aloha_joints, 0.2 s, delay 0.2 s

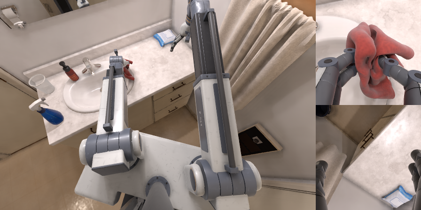R joints -18 107 197 0 -107 -72, 611 15 1159, 0 0 -100, 0 100 0, 126, tips 0 -75 146, 12 74 147, -12 74 147. L joints 24 78 44 -6 -37 97, 608 434 948, 58 33 -75, 46 -89 -3, 11, tips 0 20 144, 12 -8 146, -12 -8 146. Torso joints 715. Camera 22 16 1664, 43 11 -90, 25 -97 0
[0.416, 1.368, 0.044, -0.108, -0.645, 1.689, 0.09, 0.000, 0.020, 0.144, 0.012, -0.008, 0.146, -0.012, -0.008, 0.146, -0.319, 1.867, 0.197, -0.002, -1.866, -1.253, 1.00, 0.000, -0.075, 0.146, 0.012, 0.074, 0.147, -0.012, 0.074, 0.147, 0.715]

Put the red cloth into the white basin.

[0.530, 1.378, 0.015, -0.169, -0.721, 1.781, 0.00, 0.000, -0.004, 0.133, 0.012, 0.012, 0.136, -0.012, 0.011, 0.136, -0.319, 1.867, 0.196, -0.002, -1.866, -1.253, 1.00, 0.000, -0.075, 0.146, 0.012, 0.074, 0.147, -0.012, 0.074, 0.147, 0.715]
